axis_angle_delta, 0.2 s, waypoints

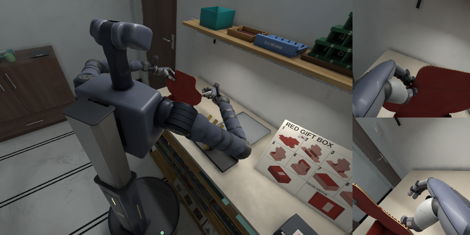R 601 -152 163, 13 90 -41, 99 -14 1, 50, tips 15 15 124, 24 79 125, 6 80 125, -10 40 66, -21 39 60. L 623 63 203, -4 -82 -58, -100 5 -1, 0, tips 15 -41 124, 23 -53 125, 6 -53 126, -10 -42 56, -22 -41 51. Base. Camera -355 -392 807, 68 30 -67, 42 -91 2

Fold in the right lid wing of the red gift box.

right position: 0.3 -1.0 0.0; rotation: -0.19 0.44 0.88 0.2; gripper: 4.9; thumb: 0.0 0.0 0.0; index: 0.1 0.0 0.0; middle: 0.0 0.0 0.0; little: 0.0 0.0 -0.1
left position: 0.1 0.0 -0.2; rotation: -0.09 0.76 0.65 0.4; thumb: 0.3 -2.7 -1.4; index: -0.3 1.3 -0.6; middle: -0.1 1.6 -1.0; ring: 0.0 -0.1 -0.1; little: 0.0 0.0 0.0
base: 0.0 0.0 0.0
